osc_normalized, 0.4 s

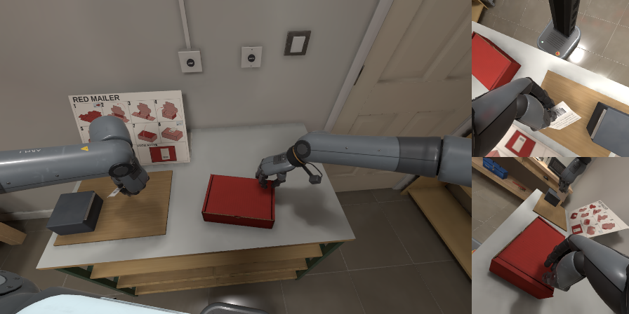R 521 -44 919, 0 0 -100, 0 100 0, 10, tips 17 33 124, 25 60 125, 6 61 124, -14 60 121. L 403 393 989, 16 69 -70, 16 69 71, 0, tips 17 -43 122, 24 -54 124, 6 -56 124, -13 -51 121. Base. Head 9 50. Camera 126 12 1515, 64 10 -76, 15 -99 0

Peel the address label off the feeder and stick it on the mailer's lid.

[0.000, 0.000, 0.000, 0.000, 0.000, 0.000, 0.77, 0.000, 0.000, 0.000, 0.000, 0.000, 0.000, 0.000, 0.000, 0.000, 0.000, 0.000, 0.000, 0.100, -0.457, 0.004, 0.068, -0.030, -0.458, 1.00, 0.000, 0.000, 0.000, 0.000, 0.000, 0.000, 0.000, 0.007, -0.006, 0.000, 0.000, 0.000, 0.000, 0.000, 0.000, 0.000, 0.000]
